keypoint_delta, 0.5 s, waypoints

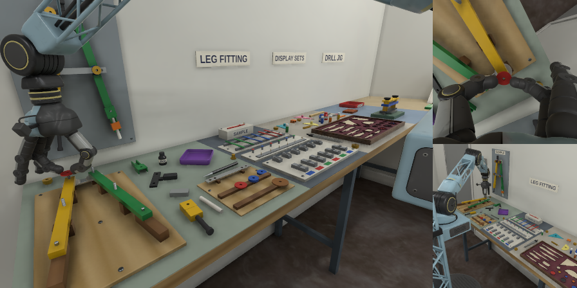R -393 240 519, 0 100 0, -100 0 3, 22, tips 0 -25 158, 30 99 175, 0 19 160, -30 98 175. Camera 297, -1 33 95, 100 4 0

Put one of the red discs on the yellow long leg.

R501515501484499498514499498t500505498i500500500m500492497r500500500
